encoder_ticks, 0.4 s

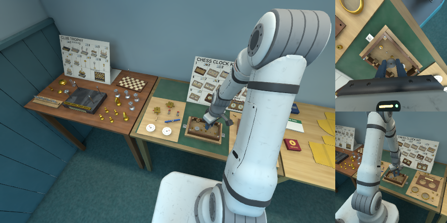R joints -4 31 128 2 22 -45, 466 30 78, -1 1 -100, -73 68 1, 26. Torso joints 520. Base. Camera -4 166 764, 60 13 -79, 21 -98 0
2003,2403,3499,2067,2295,1538,26,520,0,0,2048

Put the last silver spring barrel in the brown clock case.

2037,2456,3500,2070,2241,1494,21,520,0,0,2048
